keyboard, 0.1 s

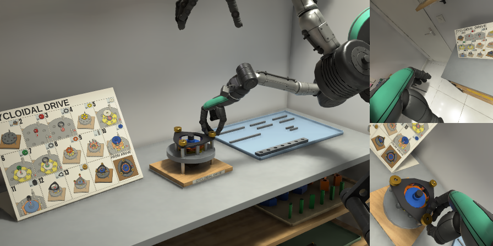R 89 643 1718, -1 100 -1, -84 0 54, 11, tips 9 34 122, 24 63 125, 5 56 123, -10 41 57, -22 41 52. L 52 206 1201, 0 100 -1, 100 0 3, 96, tips 15 12 123, 21 -106 124, 4 -106 125, -13 -107 122, -28 -104 102. Base. Camera 1572, 0 34 94, 100 0 0

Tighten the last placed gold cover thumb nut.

R> e12 x10 thumb 1 0 0 index 0 -2 -1 middle 0 1 1
